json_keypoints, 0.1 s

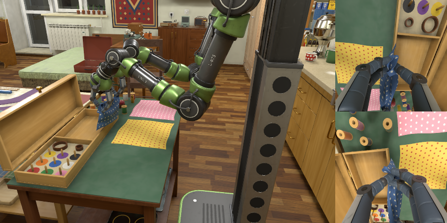R 575 -95 932, 7 0 -100, -100 2 -7, 0, tips 0 -3 144, 12 8 147, -12 0 143. L 578 87 932, 7 0 -100, 100 -2 7, 0, tips 0 7 146, 12 -8 147, -12 -7 147. Base. Camera 178 1027 1371, 11 -90 -42, -99 -13 1
{"right": {"points": [566.8, -94.5, 1051.4, 585.1, -94.9, 932.4, 565.1, -94.5, 931.0], "thumb": [0.0, -2.7, 144.5], "index": [11.5, 7.6, 146.7], "middle": [-11.5, 0.0, 143.1]}, "left": {"points": [569.9, 87.9, 1051.3, 588.1, 87.2, 932.3, 568.2, 87.6, 930.9], "thumb": [0.0, 7.2, 146.0], "index": [11.5, -8.3, 147.0], "middle": [-11.5, -7.0, 146.9]}, "base": [0.0, 0.0, 0.000]}

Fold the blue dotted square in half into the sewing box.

{"right": {"points": [562.8, -97.5, 1048.1, 581.0, -97.9, 929.1, 561.0, -97.5, 927.7], "thumb": [0.0, 25.9, 124.6], "index": [11.5, -18.7, 132.3], "middle": [-11.5, -15.7, 133.9]}, "left": {"points": [566.2, 93.9, 1047.5, 584.5, 93.3, 928.5, 564.6, 93.7, 927.1], "thumb": [0.0, -25.6, 124.1], "index": [11.5, 17.9, 132.2], "middle": [-11.5, 18.6, 132.4]}, "base": [0.1, 0.0, 0.000]}
